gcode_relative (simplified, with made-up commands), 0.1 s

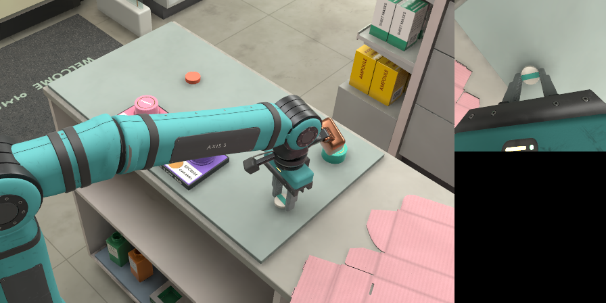R 572 -192 36, 0 0 -100, 30 95 0, 36. Base. Camera -144 -603 1014, 55 44 -72, 64 -77 2

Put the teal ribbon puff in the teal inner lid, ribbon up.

G91 G1 X-0.3 Y12.3 Z14.5 A0.0 B0.0 C1.0 S35.0
